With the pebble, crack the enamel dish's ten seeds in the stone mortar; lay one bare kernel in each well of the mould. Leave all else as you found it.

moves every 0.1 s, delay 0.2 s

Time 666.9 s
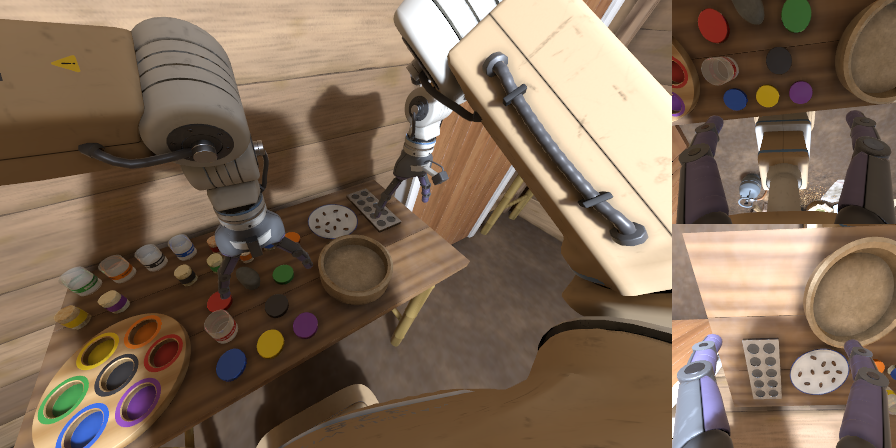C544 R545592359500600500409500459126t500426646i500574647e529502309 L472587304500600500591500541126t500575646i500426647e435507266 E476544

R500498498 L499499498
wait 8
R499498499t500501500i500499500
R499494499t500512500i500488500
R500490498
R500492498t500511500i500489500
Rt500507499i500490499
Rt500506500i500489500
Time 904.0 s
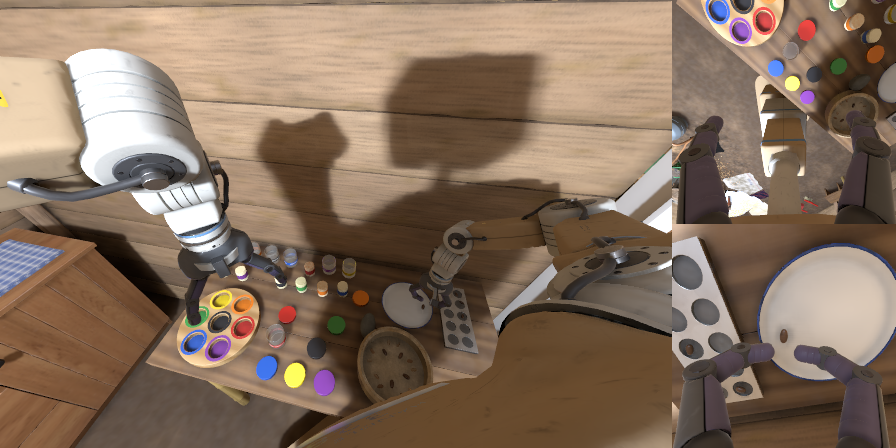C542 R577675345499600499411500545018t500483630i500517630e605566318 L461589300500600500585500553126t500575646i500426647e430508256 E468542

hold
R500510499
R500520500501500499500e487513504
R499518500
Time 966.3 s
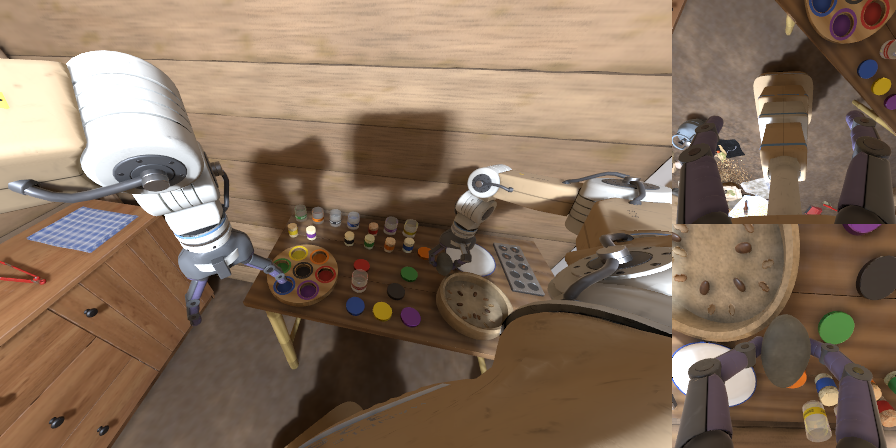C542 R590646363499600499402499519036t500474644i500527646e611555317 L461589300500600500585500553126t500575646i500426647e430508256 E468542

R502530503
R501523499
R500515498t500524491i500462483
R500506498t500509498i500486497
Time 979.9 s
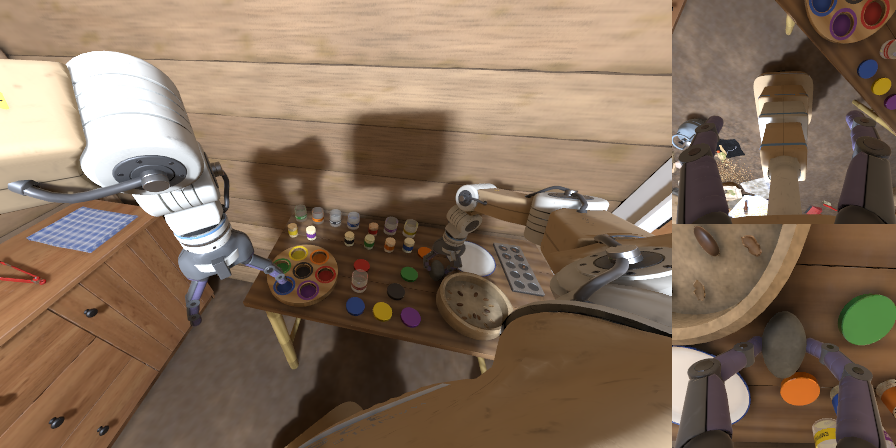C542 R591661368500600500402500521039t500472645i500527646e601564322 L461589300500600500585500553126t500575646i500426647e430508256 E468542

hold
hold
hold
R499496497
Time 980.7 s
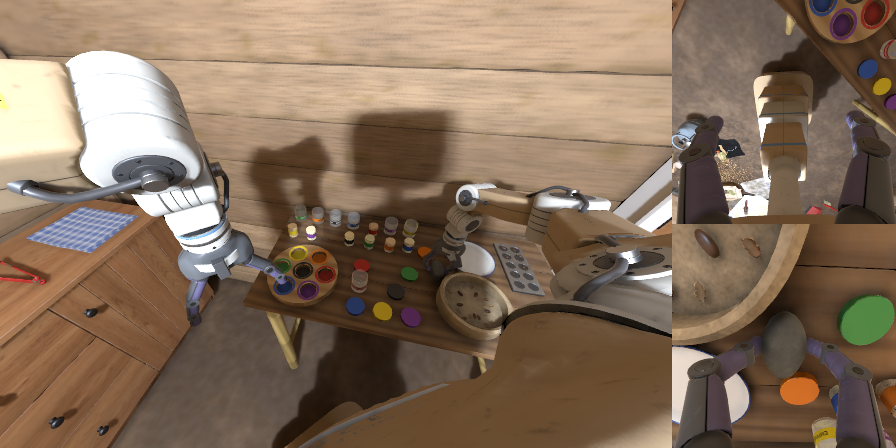C542 R591661368500600500402500521039t500472645i500528646e601564322 L461589300500600500585500553126t500575646i500426647e430508256 E468542

R500467496500497500500
R502453493500493500500
R504443487500489500500
R509442476500485500500
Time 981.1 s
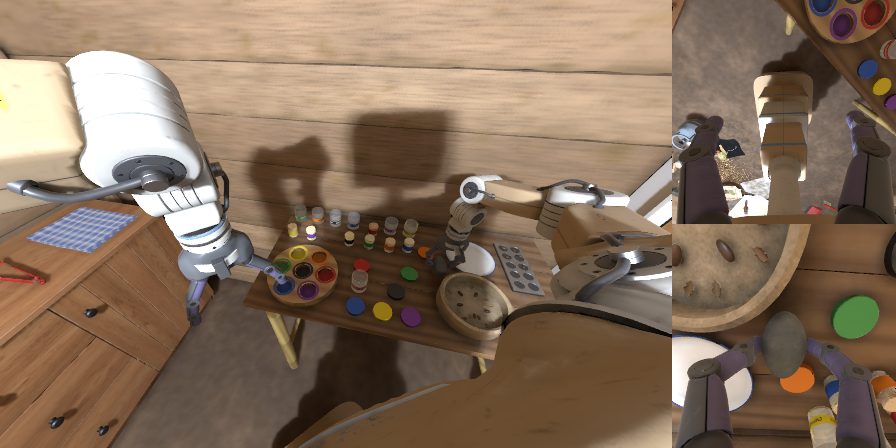C542 R591652367500600500402500518039t500472645i500528646e604561321 L461589300500600500585500553126t500575646i500426647e430508256 E468542

R513449466500484500500
R516465461499486500500
R516479461499488500500
R513489466499492501500e516477476
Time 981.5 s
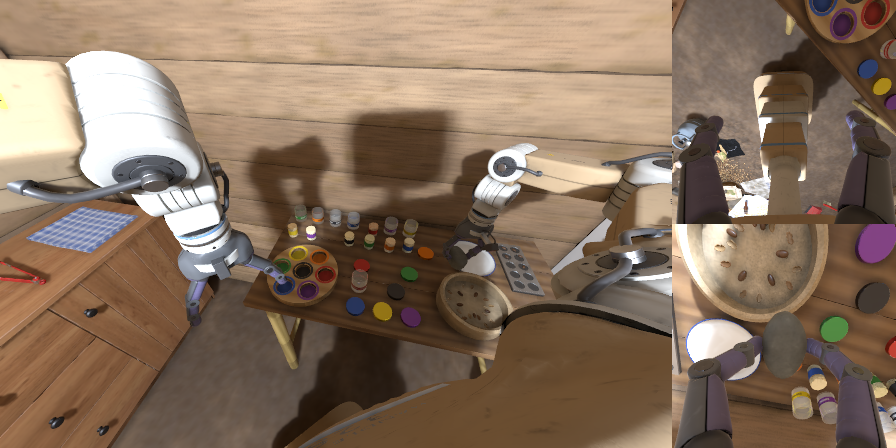C542 R596630357500600501400500496039t500472645i500528646e616545313 L461589300500600500585500553126t500575646i500426647e430508256 E468542

R509495473499495501500e509486483
R504497485e504493492
Re500498499
hold
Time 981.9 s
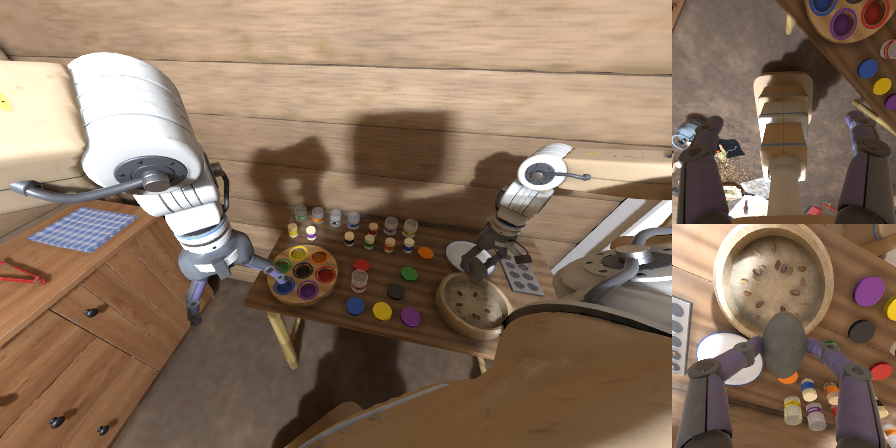C542 R601627345500600500401500485039t500472645i500528646e623534302 L461589300500600500585500553126t500575646i500426647e430508257 E468542

hold
hold
R500498498
hold
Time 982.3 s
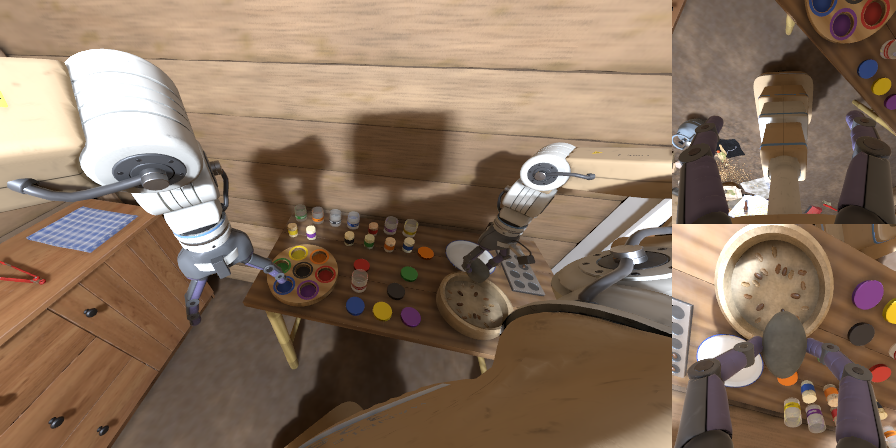C542 R601626344500600500401500485039t500472645i500528646e624532302 L461589300500600500585500553126t500575646i500426647e430508256 E468542

hold
hold
hold
hold
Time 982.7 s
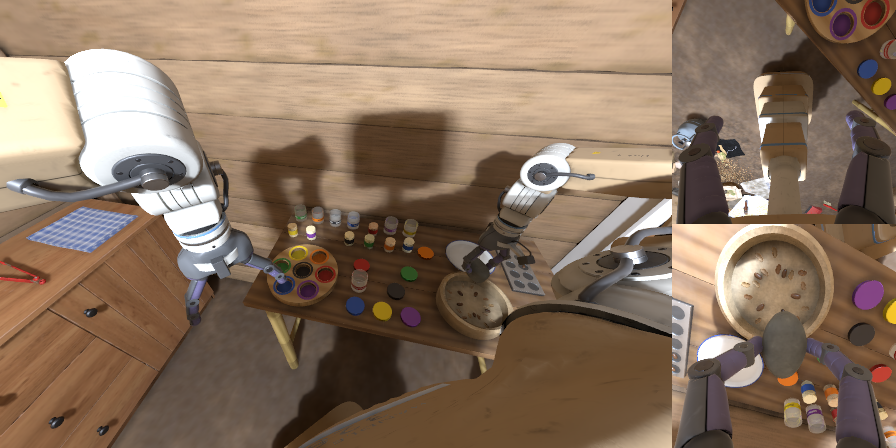C542 R601627344500600500401500485039t500472645i500528646e624532302 L461589300500600500585500553126t500575646i500426647e430508256 E468542

Re498497503
Re496493505
hold
Re496492504
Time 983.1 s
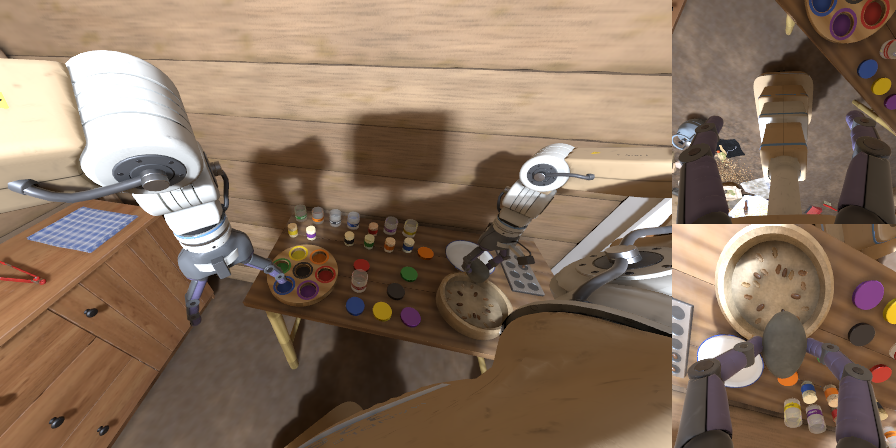C542 R601627344500600500401500485039t500472645i500528646e623532302 L461589300500600500585500553126t500575646i500426647e430508256 E468542

Re495487504
Re494487505
Re495491505
hold
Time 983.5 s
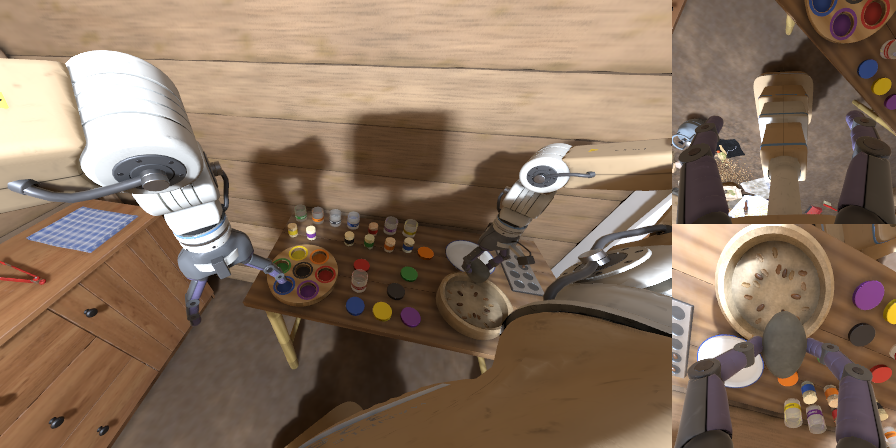C542 R601627344500600500401500485039t500472645i500528646e622527303 L461589300500600500585500553126t500575646i500426647e430508256 E468542

hold
hold
hold
hold
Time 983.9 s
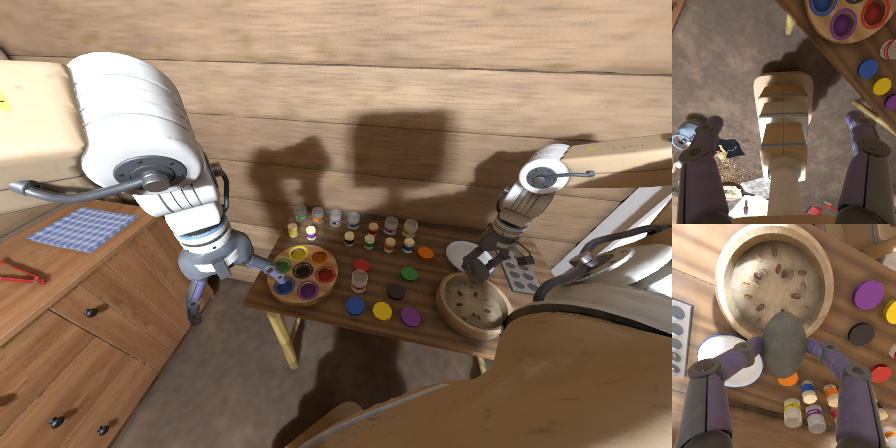C542 R601627344500600500401500485039t500472645i500528646e621525304 L461589300500600500585500553126t500575646i500426647e430508256 E468542

hold
hold
hold
hold
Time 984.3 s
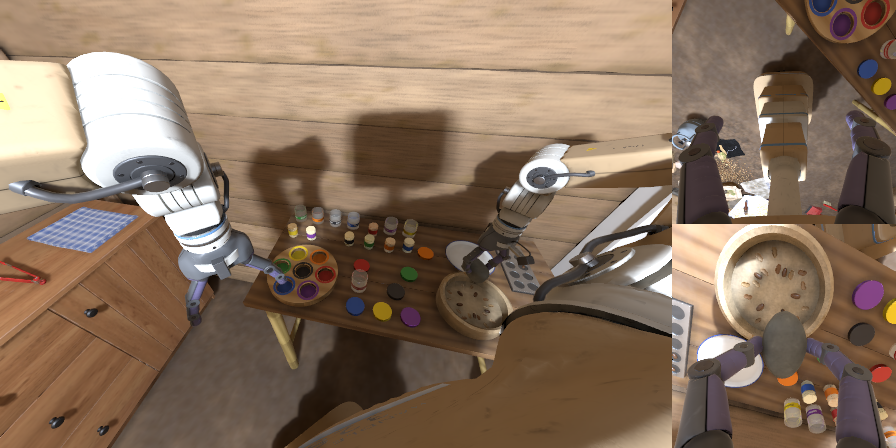C542 R601627344500600500401500485039t500472645i500528646e621525304 L461589300500600500585500553126t500575646i500426647e430508256 E468542

hold
hold
hold
hold
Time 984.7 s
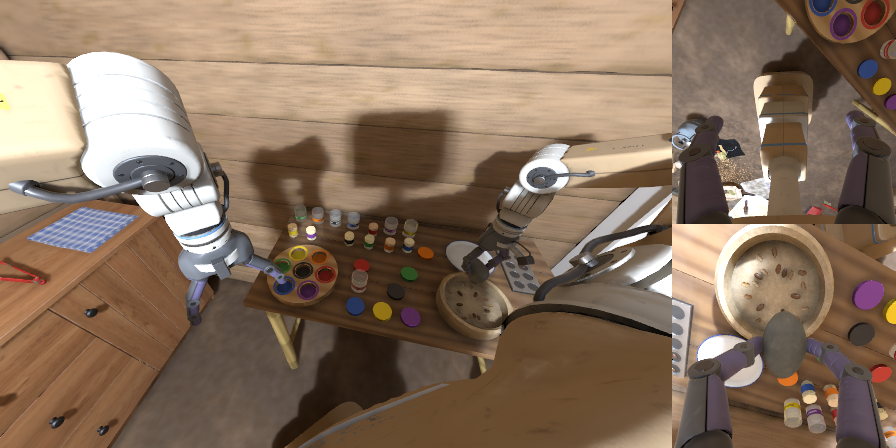C542 R601627344500600500401500485039t500472645i500528646e621525304 L461589300500600500585500553126t500575646i500426647e430508256 E468542

R499562499
R500620499
R501549497
R501426497
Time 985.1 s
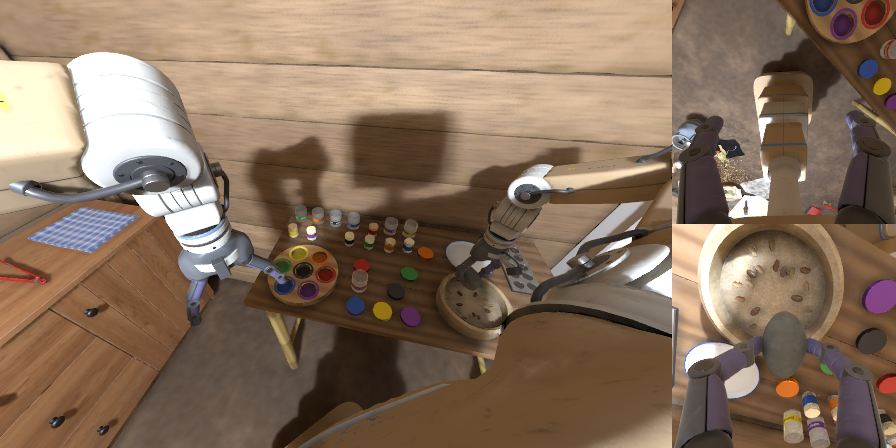C542 R601645345499600499401499485039t500472645i500528646e621532308 L461589301500600500585500553126t500575646i500426647e430508257 E468542

R489409497501506499500
R473471497500515499500t500532486
R464522503500521500500
R463538506500523501500
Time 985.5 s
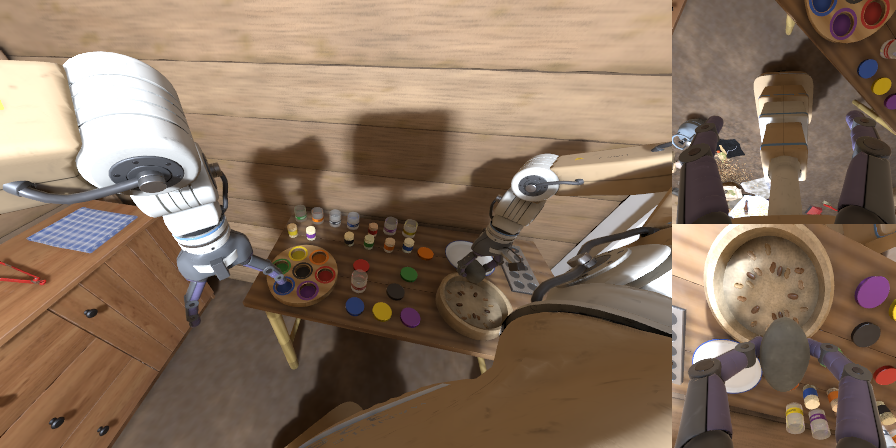C542 R598631345500600501400500492035t500474644i500526645e621528306 L461589300500600500585500553126t500575646i500426647e429508257 E468542

R473526504500517501500
R487508500500508500500
R496498497
hold
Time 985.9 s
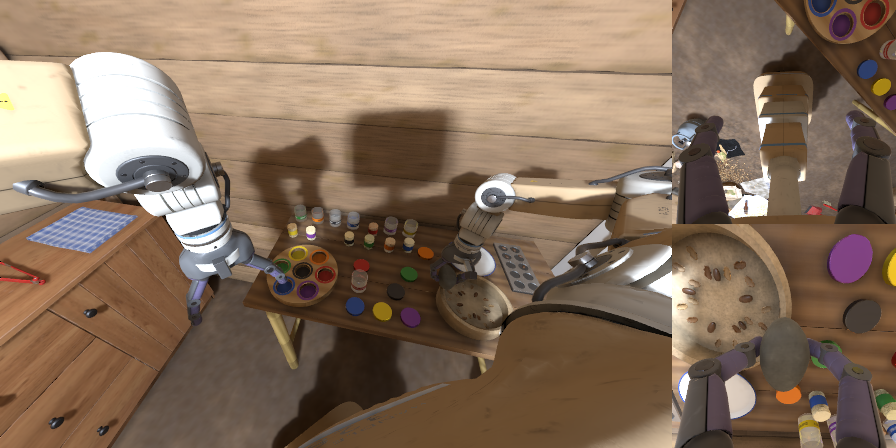C542 R584644346499600500402500520035t500474645i500526645e617548311 L461589300500600500585500553126t500575646i500426647e430508256 E468542

hold
hold
hold
R501499500
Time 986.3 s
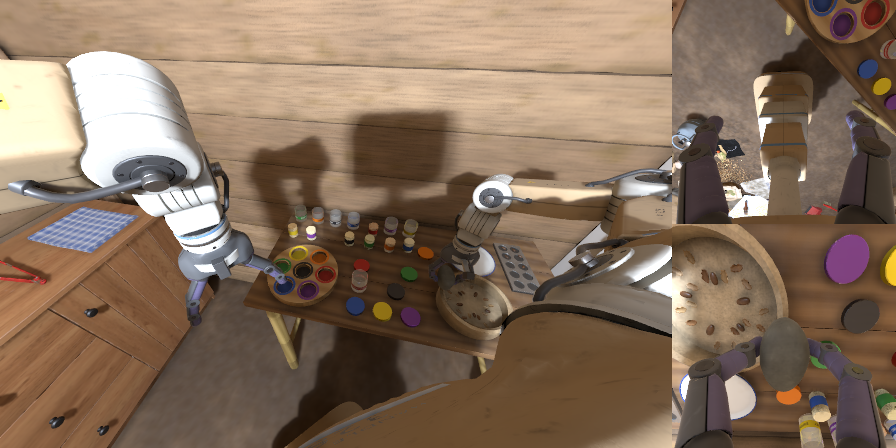C542 R584644346500600500402500520035t500474645i500526645e617550312 L461589300500600500585500553126t500575646i500426647e430508256 E468542

hold
hold
hold
hold
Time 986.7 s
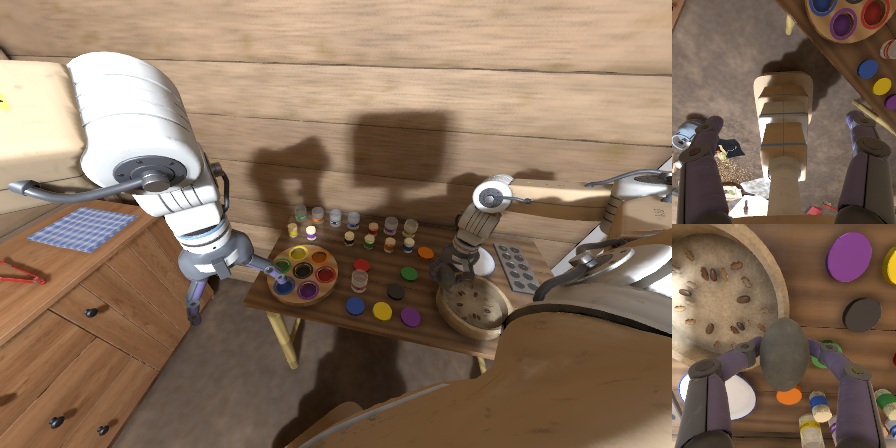C542 R585644347500600500402500520035t500474645i500526645e617550312 L461589300500600500585500553126t500575646i500426647e430508256 E468542

hold
hold
hold
hold
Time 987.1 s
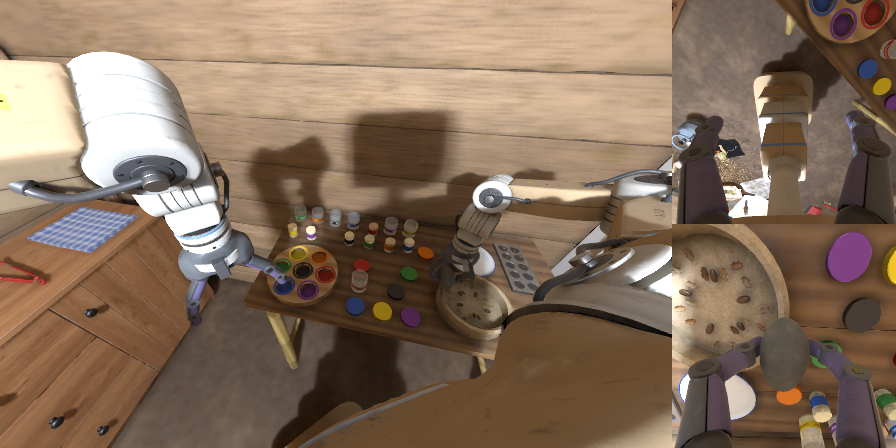C542 R585644347500600500402500520035t500474645i500526645e617550312 L461589300500600500585500553126t500575646i500426647e430508256 E468542

hold
hold
hold
hold
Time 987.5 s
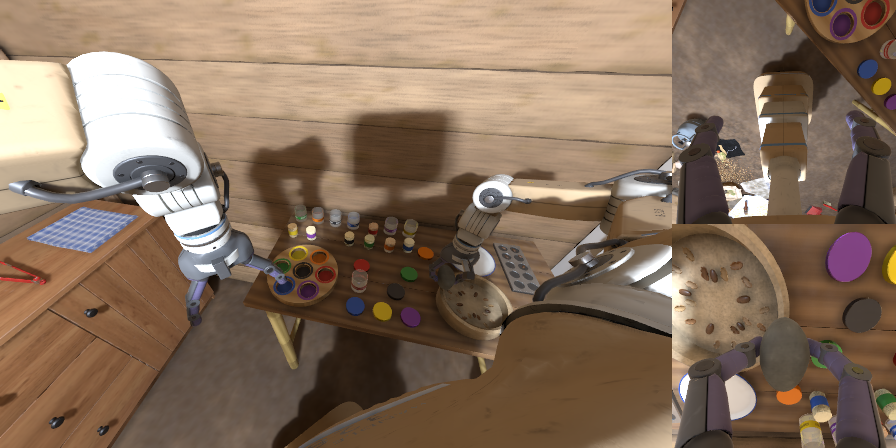C542 R585644347500600500402500520035t500474645i500526645e617550312 L461589300500600500585500553126t500575646i500426647e430508256 E468542

hold
R503494510
R507492523501500500500
R511500533
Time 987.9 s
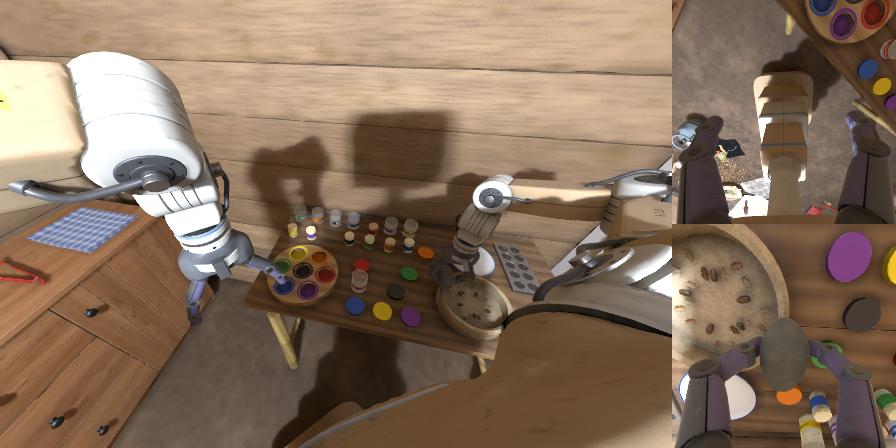C542 R585644347500600500402500520035t500474645i500526645e617550312 L461589300500600500585500553126t500575646i500426647e430508256 E468542

R512512538
R510525531e473528519
R507534521500501499500e472525516
R504535512e475524511
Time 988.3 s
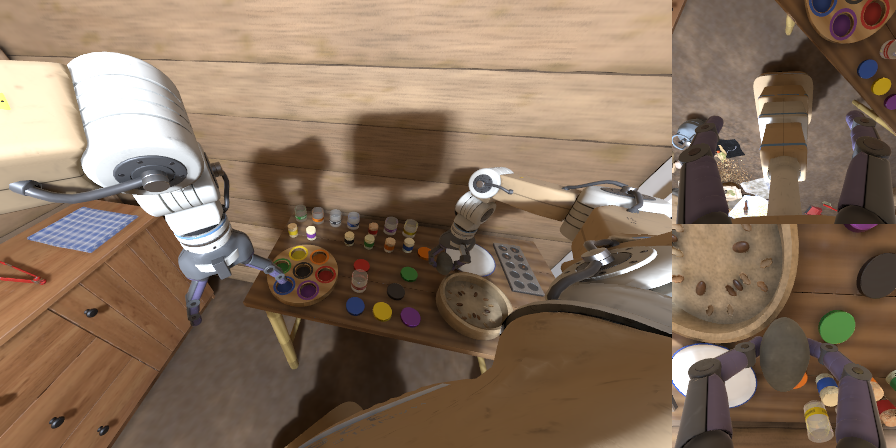C542 R589647362499600500402499520035t500474645i500526645e611558316 L461589300500600500585500553126t500575646i500426647e430508256 E468542

R501530504e481518506
R501522500
R501514499t500525491i500463483
R500506498t500509498i500486497
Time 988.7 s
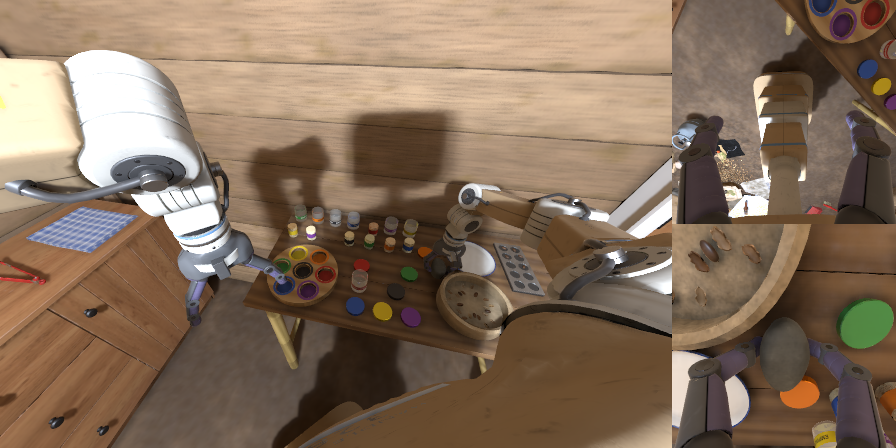C542 R591662367499600499402499521035t500474645i500526645e601567320 L461589300500600500585500553126t500575646i500426647e430508256 E468542

Rt500499500i500501500
Rt500497500i500503501
Rt500496499i500505500
Rt500491500i500510500
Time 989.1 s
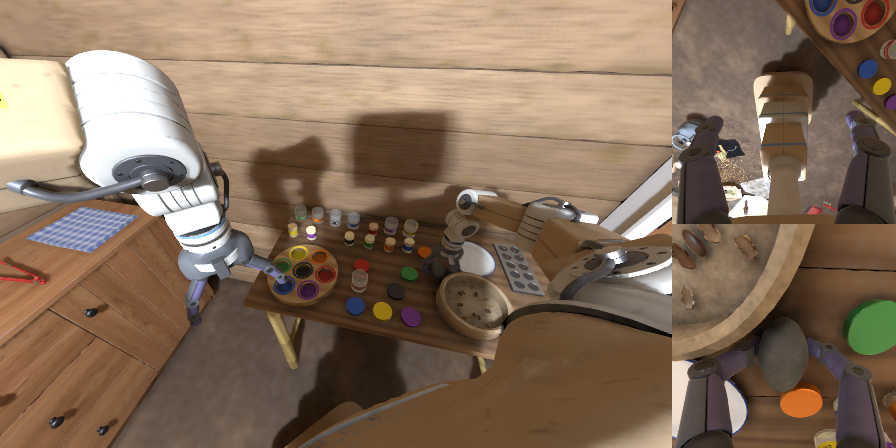C542 R591665368500600500402500521037t500472645i500526645e599570321 L461589300500600500585500553126t500575646i500426647e430508256 E468542

Rt500492501i500511501
Ri500511501
Rt500498501i500508501
hold
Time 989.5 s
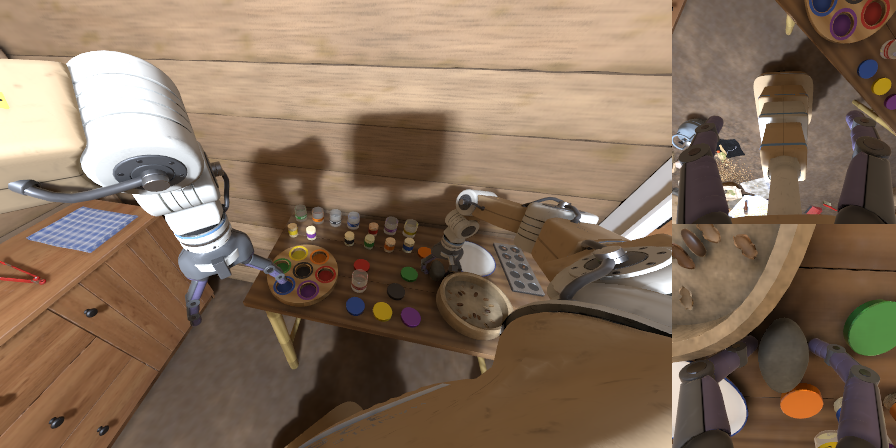C542 R591665368500600500402500521055t500463645i500535646e599570321 L461589300500600500585500553126t500575646i500426647e430508256 E468542

R500497498
R500490499
R499483500i500499500
R499486500i500497500
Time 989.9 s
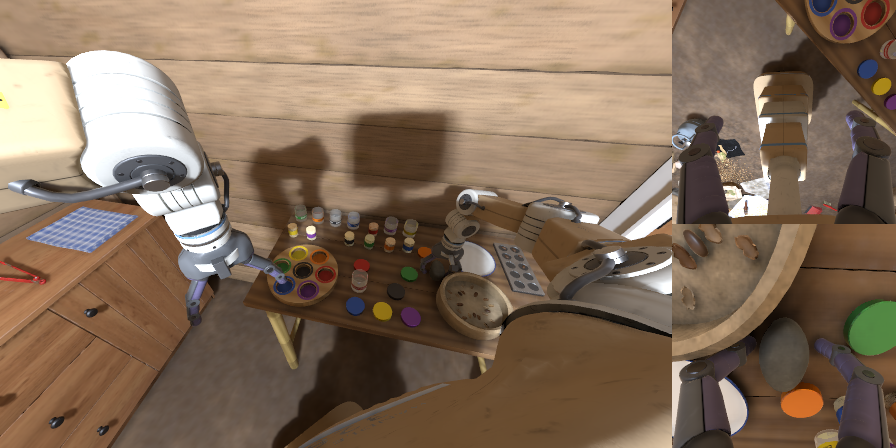C542 R591665368500600500402500521062t500462646i500541647e599569321 L461589300500600500585500553126t500575646i500426647e430508256 E468542

Ri500496500
hold
hold
Rt500505500i500495500
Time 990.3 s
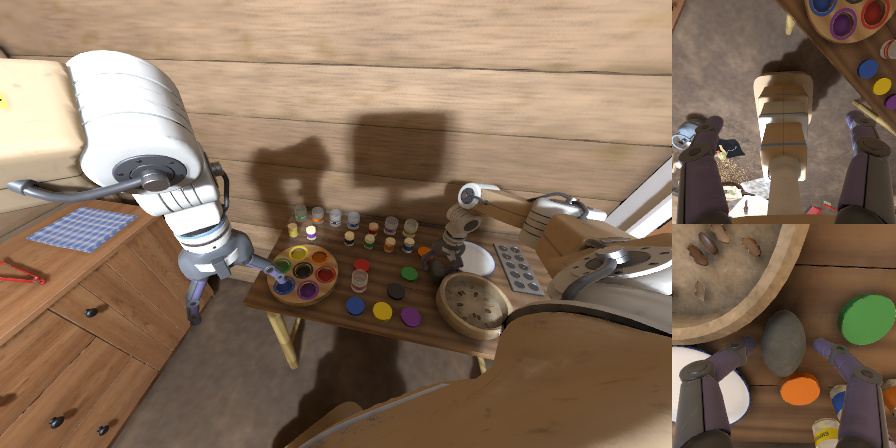C542 R591661368500600500402500521060t500462646i500538647e601567321 L461589300500600500585500553126t500575646i500426647e430508256 E468542

Ri500495500
Rt500505500i500495500
Rt500505500i500495500
Rt500505500i500495500
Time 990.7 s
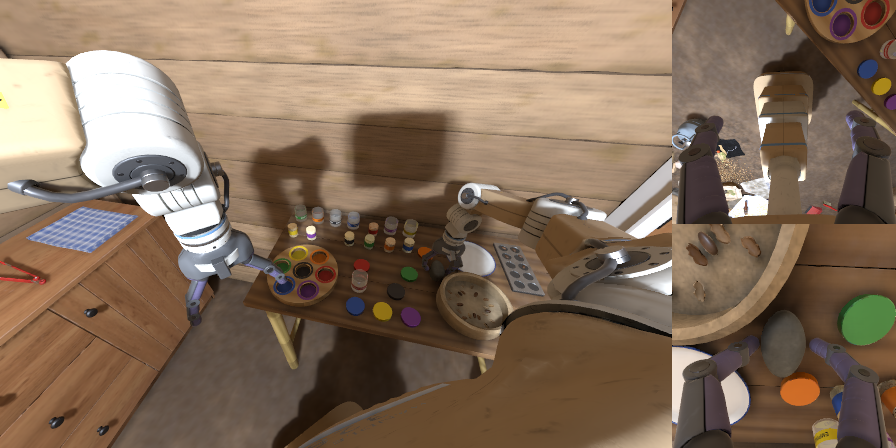C542 R591661368500600500402500521051t500466646i500534647e600567321 L461589300500600500585500553126t500575646i500426647e430508256 E468542

Rt500505500i500495500
Rt500499500i500495500
Rt500506499i500491498
Rt500520494i500471490
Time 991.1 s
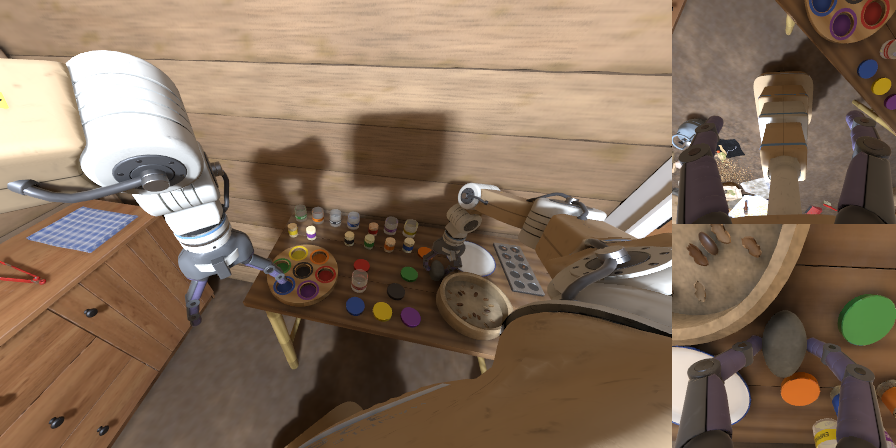C542 R591661368500600500402500521043t500470646i500530647e600567321 L461589300500600500585500553126t500575646i500426647e430508256 E468542

Rt500534486i500456478
R500497497t500536483i500452473
Rt500536483i500451472
hold
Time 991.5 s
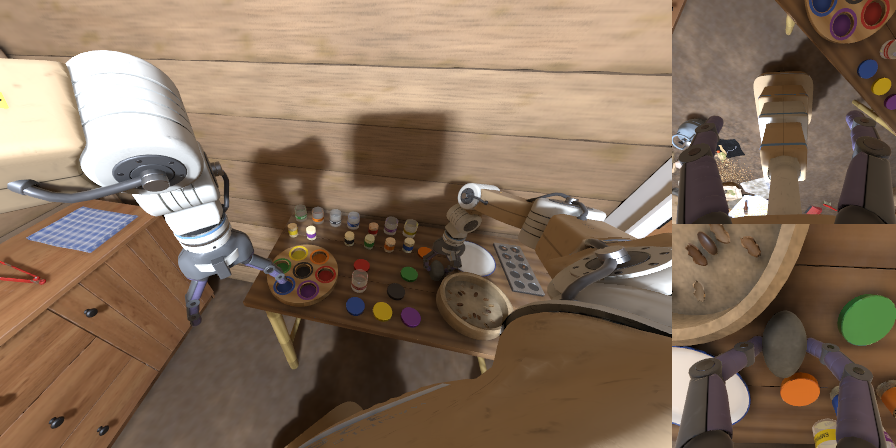C542 R591661368500600500402500521039t500472646i500528646e600567321 L461589300500600500585500553126t500575646i500426647e430508256 E468542

Rt500534484
hold
hold
hold
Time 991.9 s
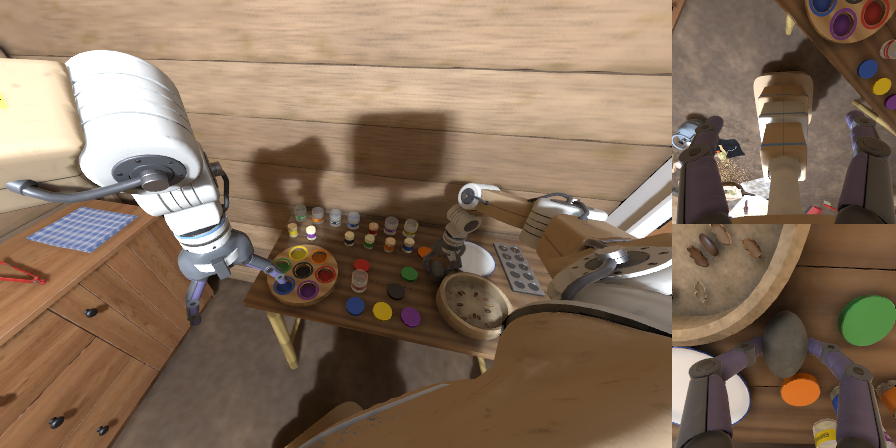C542 R591661368500600500402500521039t500473645i500528646e601567321 L461589300500600500585500553126t500575646i500426647e430508256 E468542

R499497498
R498496497
hold
hold
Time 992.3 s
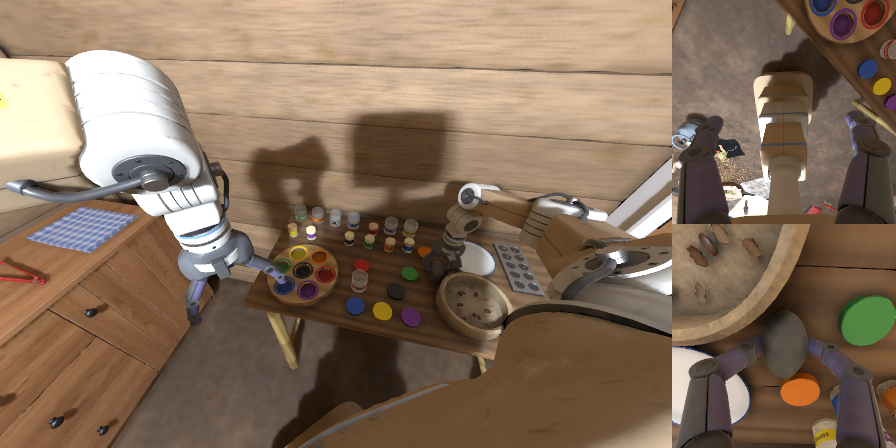C542 R591661368500600500402500521039t500473645i500528646e601567321 L461589300500600500585500553126t500575646i500426647e430508256 E468542

hold
R500485497501501500500
R500471497501504500500
R501456493500511500500e515476498
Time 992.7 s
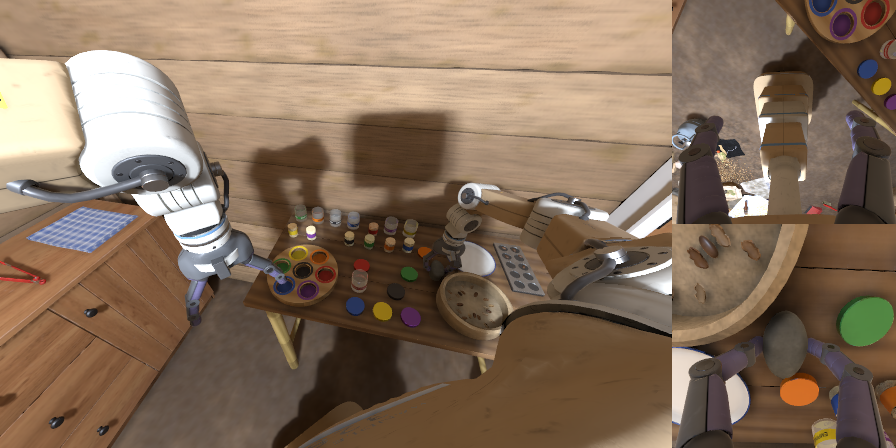C542 R591660368500600500402500521039t500473645i500528646e601567321 L461589300500600500585500553126t500575646i500426647e430508256 E468542

R501448487500519500500e519468496
R503449477500527500500e524463488
R505454467499531501500e526461482
R507462458499532501500
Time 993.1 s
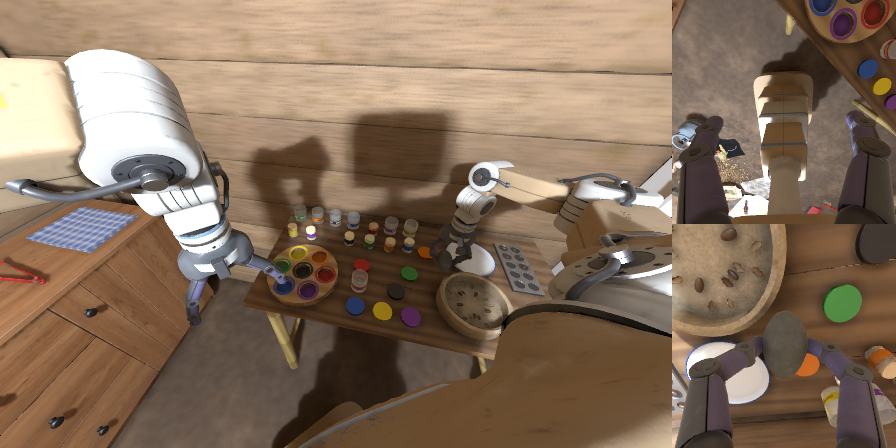C542 R591641364501600501409500542039t500473645i500528646e609557318 L461589300500600500585500553126t500575646i500426647e430508256 E468542

R507472452500531501500
R506483454500526501500
R505490459499519501500
R504495467498513501500
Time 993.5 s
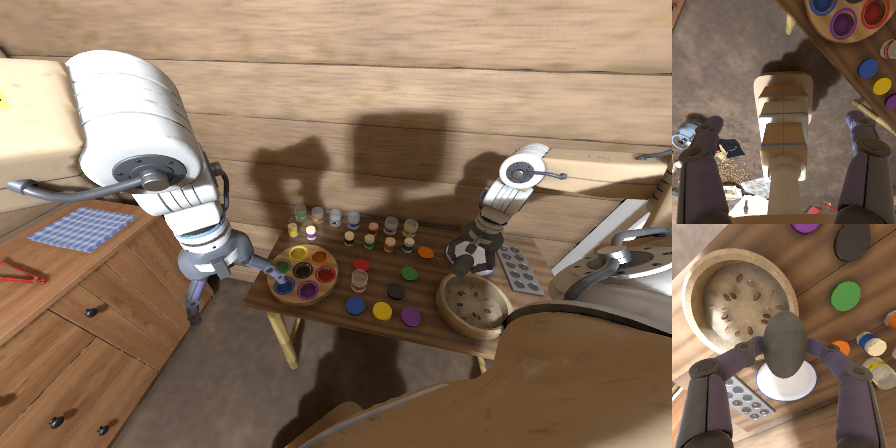C542 R594628347501600502437499578038t500473645i500528646e621538307 L461589300500600500585500553126t500575646i500426647e430508256 E468542

R503497476499508501500
R501498487500504500500
R500498494
R500498498499500500500
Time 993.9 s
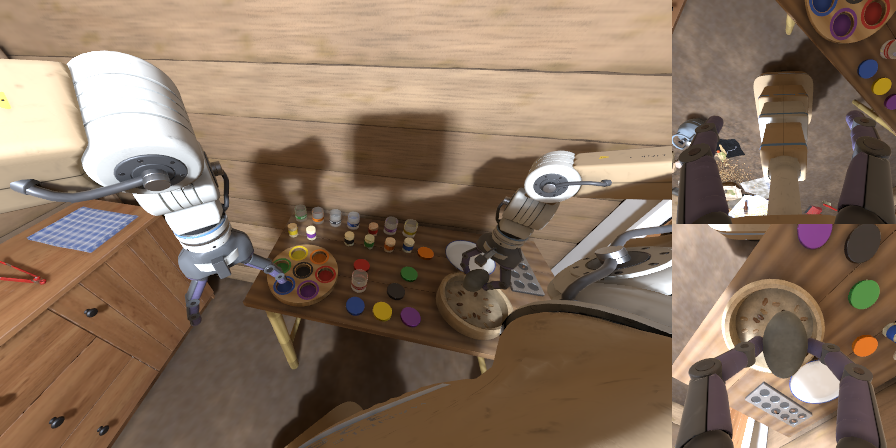C542 R596626335500600501452499588038t500473645i500528646e624527299 L461589300500600500585500553126t500575646i500426647e430508256 E468542

hold
R500497498
hold
hold
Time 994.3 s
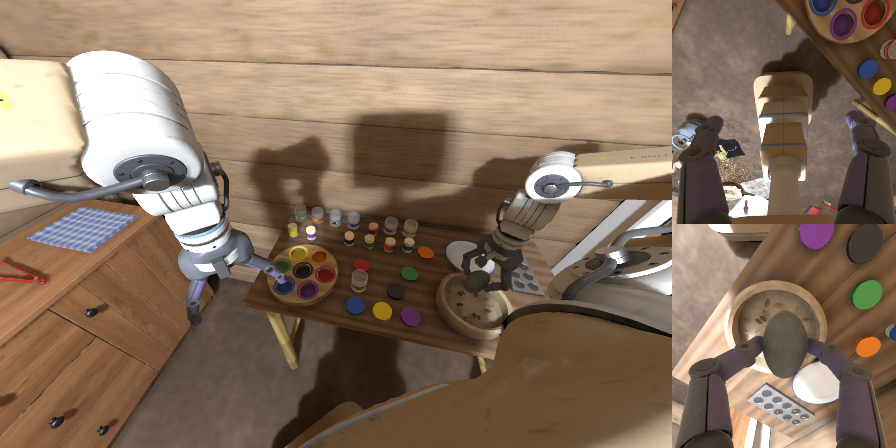C542 R596627334500600500452500588038t500473645i500528646e624527299 L461589300500600500585500553126t500575646i500426647e430508256 E468542

hold
hold
hold
hold
